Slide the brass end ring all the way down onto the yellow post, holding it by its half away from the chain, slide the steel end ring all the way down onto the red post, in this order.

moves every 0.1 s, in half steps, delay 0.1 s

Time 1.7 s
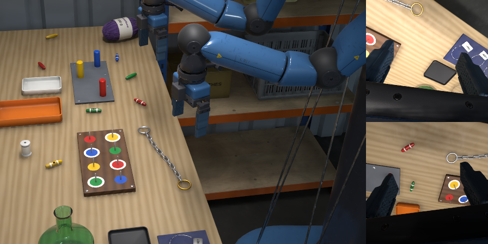C535 R485718653500600500554500416094e561684646 L513714554500600500554500416094e592670553

hold
B501497501
B503489505
B505478510
B507468515
B510459519
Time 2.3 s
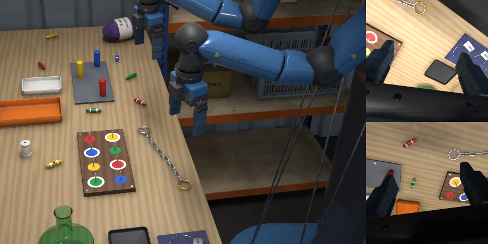C535 R481717654499600500555501417094e557684649 L511714555500600500555501417094e589670556

B512452521
B513447524
B514445526
B514444527
B514445526
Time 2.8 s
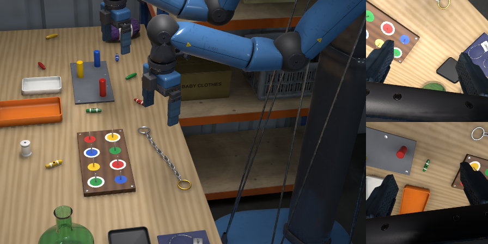C535 R455718660500600500563500422094e534684661 L493714565500600500563500422094e574670571

B513448524
B512454521
B510460518
B507469514
B504480510
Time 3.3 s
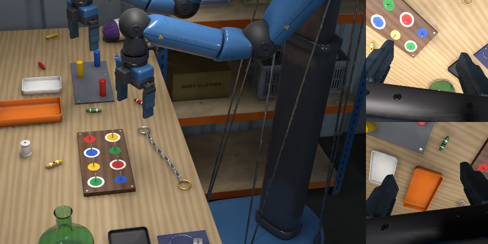C535 R431718663500600500569500427094e509684670 L477715572500600500569500427094e556670585

B502491505
hold
hold
hold
hold
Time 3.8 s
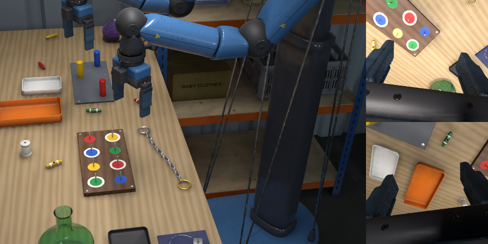C535 R429717662500600500570500428094e504684672 L477714571500600500570500428094e553670587

hold
hold
hold
hold
hold
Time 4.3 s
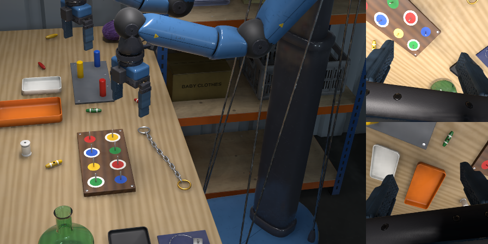C535 R428718663500600500570500428094e504684672 L476715572500600500570500428094e553670587

R507500493500498500500 L504498489500498500500
R513506484500494500500 L505500476500494500500
R526512471500490500500 L509500457500490500500
R538516455500484500495 L517500438500486500500
R551520441500480500500 L527500420500482500500
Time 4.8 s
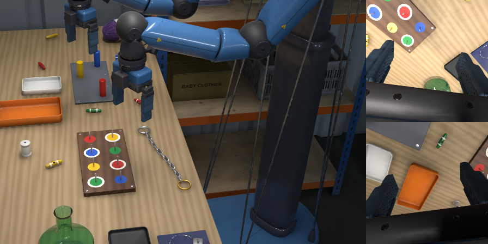C535 R433720658500600500574500433094e507685671 L477714565500600500574500432094e554670585

R561524431500476500492 L533500409500480500500
R566524426500474500500 L537498408500480500500
R566524426500474500500 L539498410500480500500
R564526427498476500497 L542500413500478500500
R564526427498476500494 L544500415498478500500
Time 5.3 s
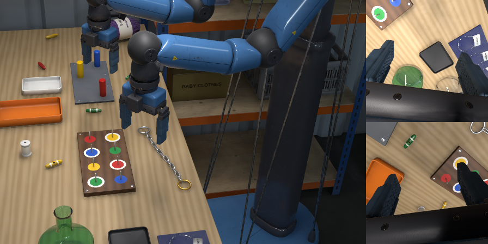C535 R449726638499600501588501452083e519687670 L487714540500600501585500448094e557670575

R564526425498474500500 L548500418498478500500
R564526425498474498500 L551498419500480500500
R564526425498474498500 L557500420500480500500
R564526425498474500495 L561500423498478500500
R564526425500474500500 L562500425498478500500
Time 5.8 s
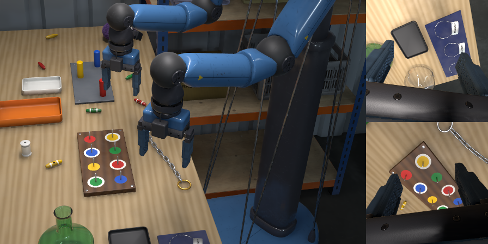C535 R467734618500600500597500475075e525688671 L501715517500600501594500466094e563670566

R564526425500474500497 L564498427500480500500
R562526425498474500500 L567498430500480500500
R562526425498476498497 L569500434500480500500
R565526423498476498500 L565500444500480500500
R565524423498474500497 L557500452498484498500
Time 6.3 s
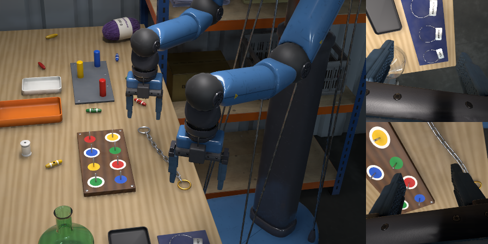C535 R485741597500600501600500499069e525687666 L519715498499600501599501486094e570670558

R564524425498474500500 L541500468498490498500
R562526425498474500500 L526498483500494500500
R562528425498474500500 L512498492500496500500
R562530425498474498496
R560538429500476498500
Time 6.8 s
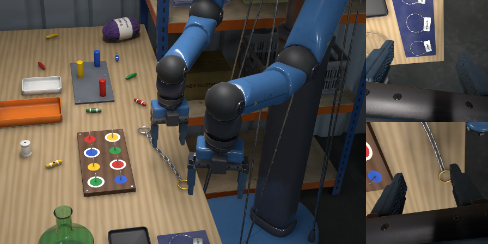C535 R502749577499600500597501524062e525685655 L527714491500600500600500494094e574670554

R555546434500476500500
R544548446498478500500
R530546461498482500500
R519534475498488500500
R509520487498494500500
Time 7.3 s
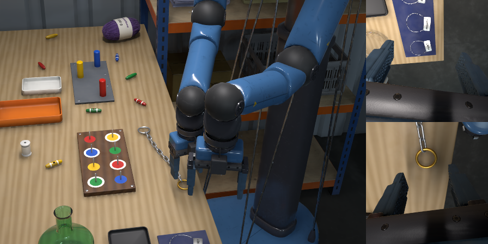C535 R514762562499600501590500543062e526680638 L527715491500600500600500494094e574670554

R503508495
hold
hold
hold
R500506500500498500500
R500516500
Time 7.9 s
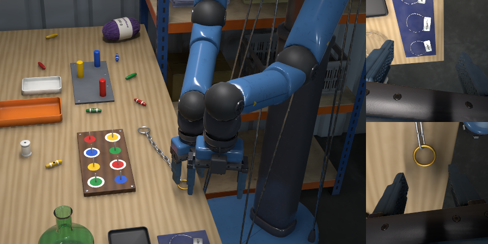C535 R515763561500600500590500544062e526679636 L527714491500600500600500494094e574670554

R500526500
R498532500
R498530500
R500526500
R500520500
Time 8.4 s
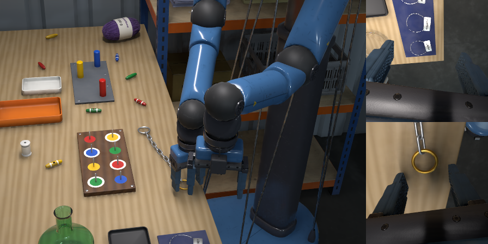C535 R515771561500600500589500545062e525677632 L527714491500600500600500494094e574670554

R502516502
hold
hold
R500500500500500500460
R500500500500500500460
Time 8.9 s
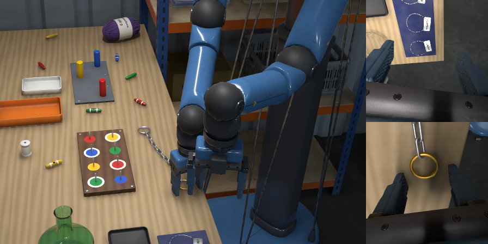C535 R515774561500600500589500545062e525675630 L527714491500600500600500494094e574670554

R500500500500500500460
R500502500500500500460
R500500500500500500460
hold
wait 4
R500492500
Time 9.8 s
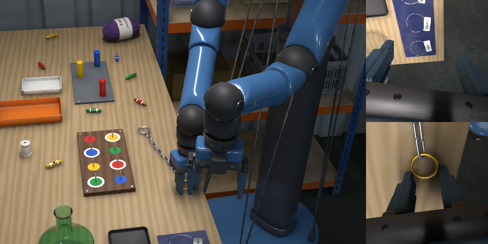C535 R515774561500600500589500545037e525675629 L527714491500600500600500494094e574670554

R498480502500504500500
R490462510500512500500
R483448521500520500500
R476436530500528500500
R468432536500532500500
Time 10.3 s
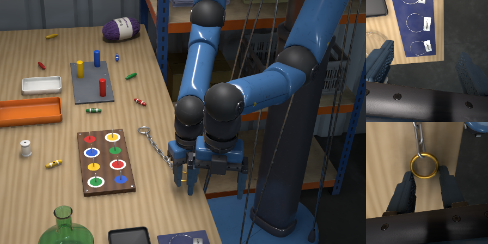C535 R513766563500600500593500537037e525679637 L527715491500600500600500494094e574670554

R458442546500534500500
R448458557502536500500
R442476566502536500500
R437490569502536500500
R434498570502538500500
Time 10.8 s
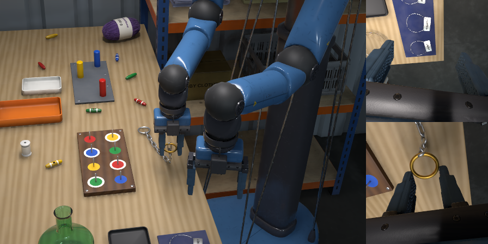C535 R501753577500600500600500506037e524685653 L527714491500600500600500494094e574670554

R434498572500538500500
R436500573500536502500
R436500571502536502500
R436500571502538500500
R436500571500538500500
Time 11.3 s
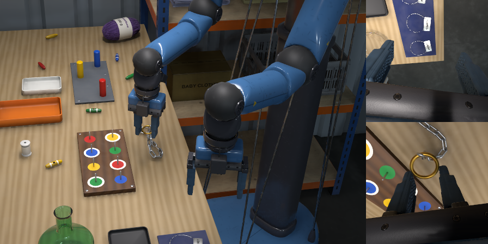C535 R483752596500600500596500471037e525687665 L527714491500600500600500494094e574670554

R440500573500536502500
R443498576502536502500
R449498581502536500500
R452500584502536500500
R459500588502538500500
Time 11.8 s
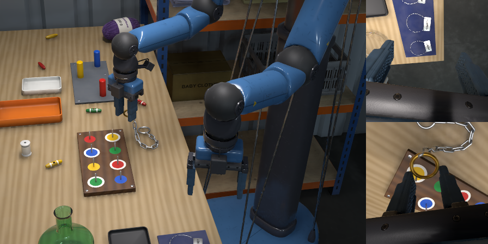C535 R467752617500600500579500439037e526688671 L527714491500600500600500494094e574670554

R463500588502538500500
R465498589502536502500
R465500589502536502500
R465500589500536500500
R465498589500536500500
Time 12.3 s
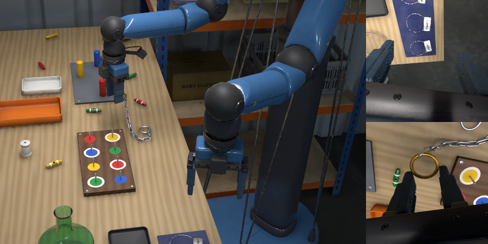C535 R457752642500600500553500415037e530688675 L527714491500600500600500494094e574670554

R463498588502538500500
R463500588502538500500
R465500589502536500500
R463498588502536500500
R461498588502536500500
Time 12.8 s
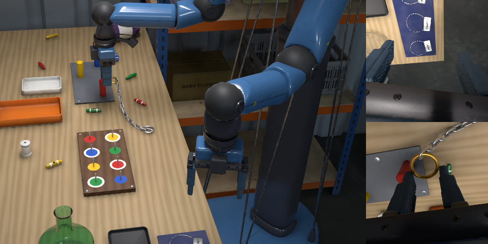C535 R448752666500600499520499402037e527688675 L527714491500600500600500494094e574670554

R458500587502536500500
R451500582502536500500
R442500576502536500500
R433500570502538500500
R428500563500536500500
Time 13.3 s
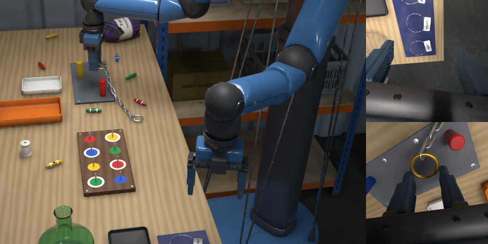C535 R435753689500600500485500401037e514686678 L527714491500600500600500494094e574670554

R434500552500532500500
R444500542502528500500
R459498530502520502500
R476498518500512502500 L502500500
R490498508
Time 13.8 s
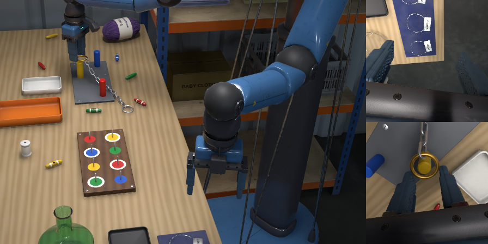C535 R419753703500600500458500409037e496680684 L527714491500600500600500494094e574670554

hold
hold
hold
hold
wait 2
R500508500
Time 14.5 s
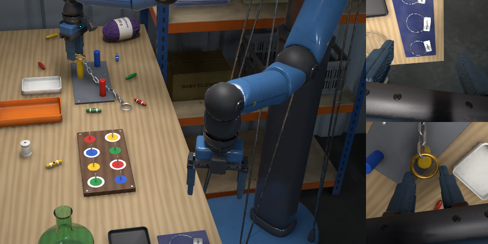C535 R418753704500600500456500410037e494680685 L527715491500600500600500494094e574670554

R500518502
R498522502
R498524502
R500530500
R502532500
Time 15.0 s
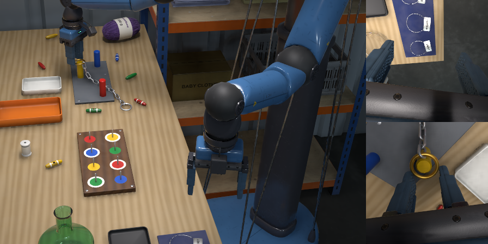C535 R417759704500600500456500410037e492679685 L527714491500600500600500494094e574670554

R500532500
R500530500
R502526500
R500522500
R500520500
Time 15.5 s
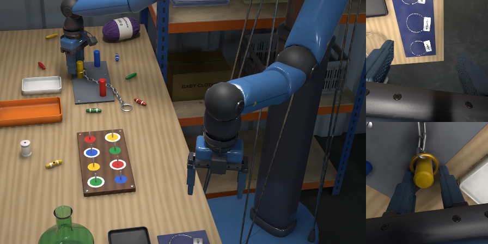C535 R417767704500600500456500410037e489677686 L527715491500600500600500494094e574670554

R500520500
R500518500
R500514500
hold
hold
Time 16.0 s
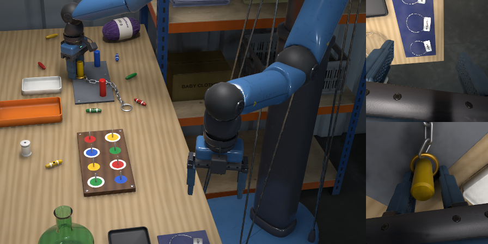C535 R417772704500600500456500410037e486675687 L527714491500600500600500494094e574670554

hold
R502500500500500500516
hold
hold
hold
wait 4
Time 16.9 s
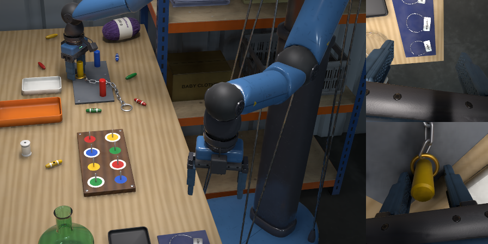C535 R418772704500600500456500410053e486675687 L527715491500600500600500494094e574670554

hold
hold
R500492502
R500480502
R498460500
R500442500
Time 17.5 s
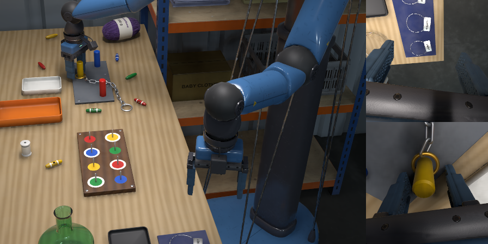C535 R417770704500600500456500410053e487676687 L527715491500600500600500494094e574670554

R502434498500502500500
R503434496500504500500
R510444490500506498500
R520460482500510498500
R534474466500514500500
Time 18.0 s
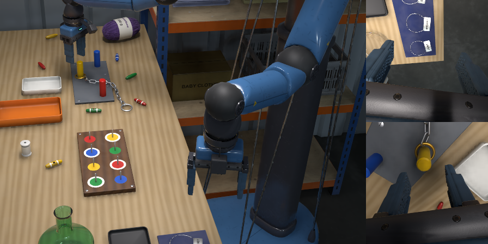C535 R419753703500600500454500411053e495680684 L527714491500600500600500494094e574670554

R549486451500516500500
R563496440500518500500
R571502433498520500500
R574506429498522500500
R572506429500524500500
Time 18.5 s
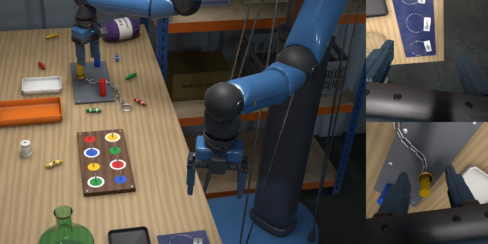C535 R432750690499600500440500420053e512686678 L527715491500600500600500494094e574670554

R571504431500522498500
R571504431498522498500
R571508431498522500500
R571512431498522500500
R566520436498520500500
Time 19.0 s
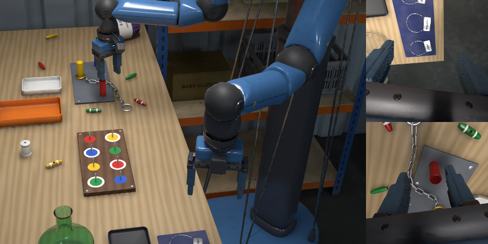C535 R450751672500600501425500433053e532688675 L527715491500600500600500494094e574670554

R558532445500518500500
R543542458500518500500
R530546472498514500500
R518538483498510500500
R508524491498506500500
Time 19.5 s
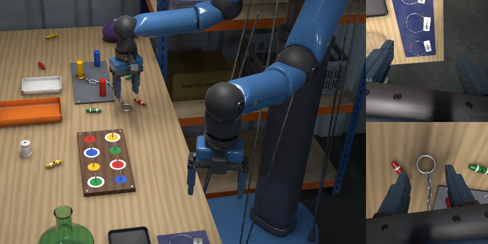C535 R466760656500600501414500449053e542687678 L527714491500600500600500494094e574670554

R503512496
hold
hold
hold
R500506500
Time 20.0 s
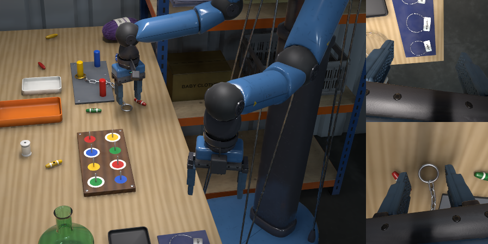C535 R467764655500600500413500451053e542687679 L527714491500600500600500494094e574670554

R500514500
R500524500
R500530500500498500500
R500530500
R500524500
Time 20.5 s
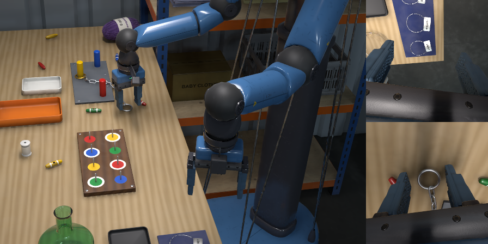C535 R467770655500600500413500451053e540687678 L527714491500600500600500494094e574670554

R500518500
R500514500
R500508500
hold
hold
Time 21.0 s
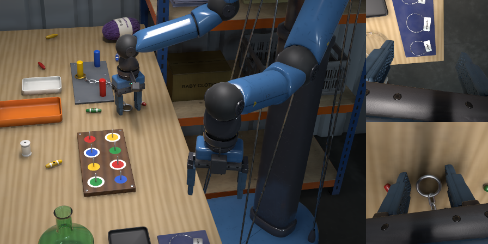C535 R467774655500600500413500450053e539687678 L527714491500600500600500494094e574670554

R500500500500500500460
R500500500500500500460
R500500500500500500460
hold
R500500500500500500460
R500500500500500500490
R500500500500500500490
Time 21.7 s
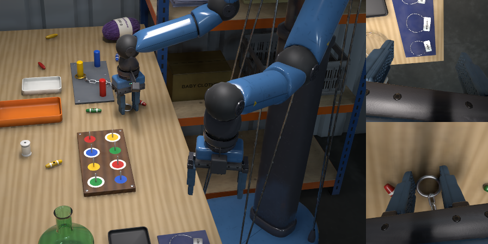C535 R467774655500600500413500450038e539687678 L527715491500600500600500494094e574670554

R500500500500500500490
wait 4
R500490502500502500500
R500478502500506500500
R498466508500518500500
R498456512500530500500
R497452514500536500500
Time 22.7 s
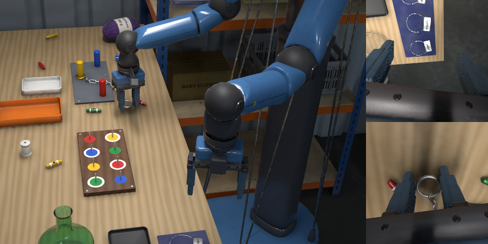C535 R467769656500600500410500456038e540687678 L527715491500600500600500494094e574670554

R497452516500538500500
R494456521500538500500
R491460525502536500500
R489464532502536500500
R488472538500536500500
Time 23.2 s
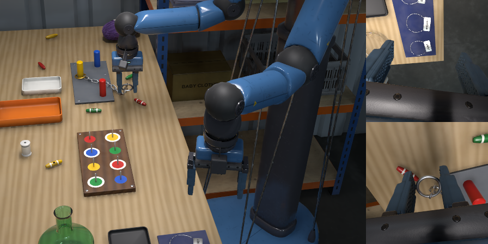C535 R466757661499600500400499490038e543687678 L527714491500600500600500494094e574670554

R487482542500536500500
R484490546500538500500
R481496545500538500500
R473500539502536498500
R464500527502536498500
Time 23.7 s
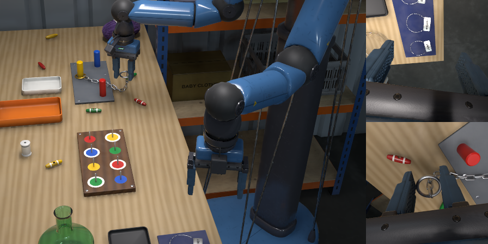C535 R462752673500600499403500526038e542687676 L527714491500600500600500494094e574670554

R454500513500536500500
R451502500500536500500
R451502488502536500500
R455502482502536502500
R457500481500536502500
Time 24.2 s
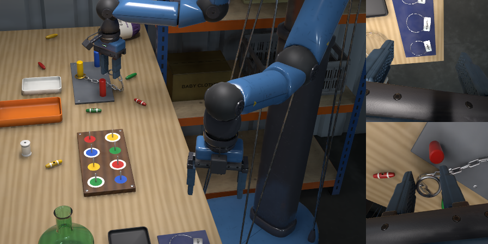C535 R451753676501600500416500555038e529688675 L527714491500600500600500494094e574670554

R467500483498528500500
R476500487500520500500
R487500493
hold
hold
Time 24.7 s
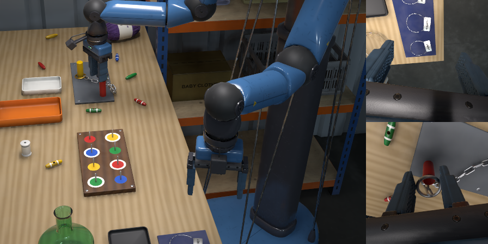C535 R441754672500600501434500575038e521687675 L527715491500600500600500494094e574670554

hold
hold
R502508502
R502516502
R502520502
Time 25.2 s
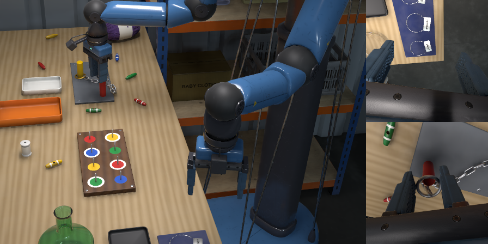C535 R442755672500600500434500575038e521687675 L527715491500600500600500494094e574670554

R500524502
R500528500
R500530500
R500532500
R500530500
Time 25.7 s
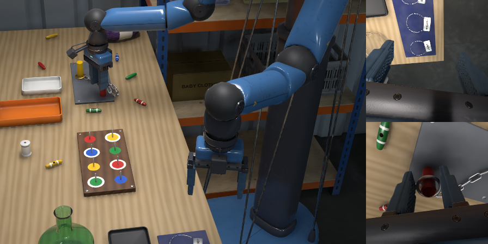C535 R442762672500600500434500575038e520687675 L527714491500600500600500494094e574670554

R500524500
R502520500
R502520500
R500518500
R500516500
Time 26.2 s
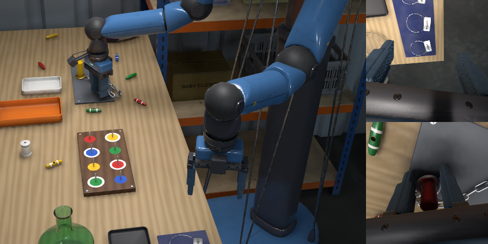C535 R442769672500600500434500575038e518687675 L527714491500600500600500494094e574670554

R500514500
hold
hold
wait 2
R500500500500500500515
hold
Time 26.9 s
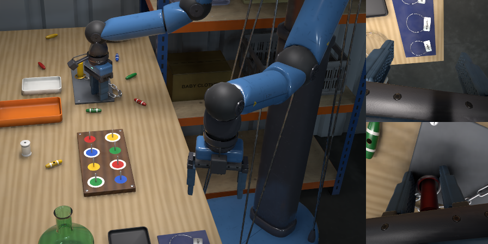C535 R442772672500600500434500575038e517687675 L527715491500600500600500494094e574670554

hold
hold
hold
hold
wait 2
R502490502
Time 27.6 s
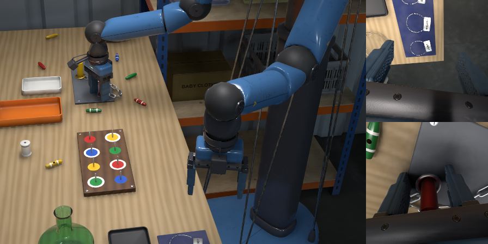C535 R442772672500600500434500575053e517687675 L527714491500600500600500494094e574670554

R502478502
R500458500
R500440500
R502428498
R503426496
